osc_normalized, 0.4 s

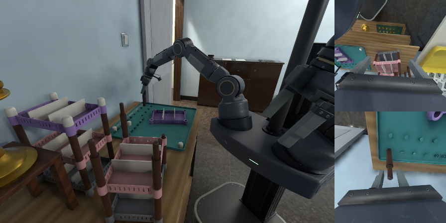R 294 -807 885, 32 -20 -93, 55 83 1, 36. L 336 156 1104, 29 -29 -91, 71 70 0, 110. Base. Camera 683 299 1273, -43 -79 -43, -88 48 0

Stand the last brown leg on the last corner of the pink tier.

[-0.003, 0.004, -0.048, 0.000, 0.000, 0.000, 1.00, 0.000, 0.000, 0.000, 0.000, 0.000, 0.000, -1.00, 0.000, 0.000, 0.000]
